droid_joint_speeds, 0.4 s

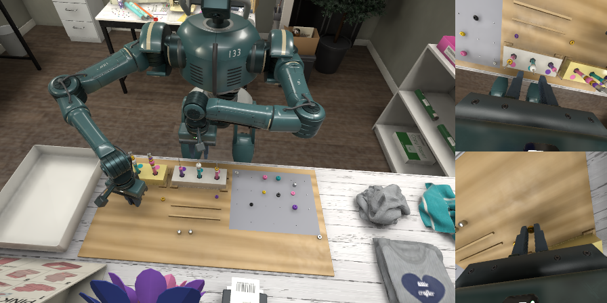R joints 83 46 -97 93 -95 79 61, 491 -238 869, 0 0 -100, -24 -97 0, 13. L joints 90 11 -86 105 -89 94 94, 359 -32 982, 0 -1 -100, 0 -100 1, 32. Torso joints 392. Base. Camera 886 74 1647, -64 -2 -77, -6 100 3

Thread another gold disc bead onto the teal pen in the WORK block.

[0.23, -0.17, 0.15, 0.54, 0.15, 0.32, 0.61, 0.91, 0.00, 0.58, 0.09, 0.51, 0.08, 0.06, -0.06, 0.71, 0.000, 0.000, 0.000, 0.000]
